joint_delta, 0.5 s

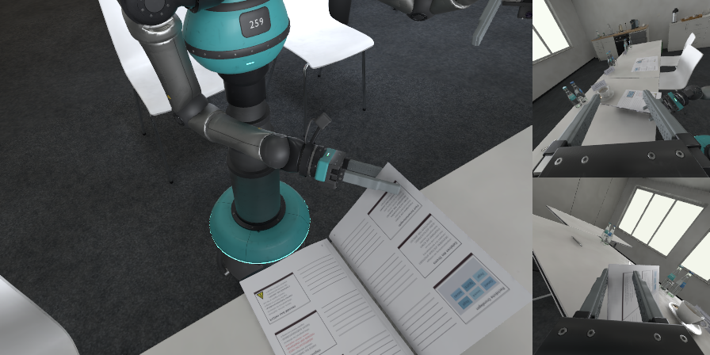R joints -11 -5 -20 109 -129 23 -81, 430 77 156, 80 60 -4, 57 -72 40, 42. L joints 32 54 3 96 -64 79 -54, 447 224 392, 39 -88 -28, -92 -36 -15, 80. Torso joints 233. Camera 692 -324 655, -60 31 -74, 51 86 -5

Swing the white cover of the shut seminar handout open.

R586526410351467471379500
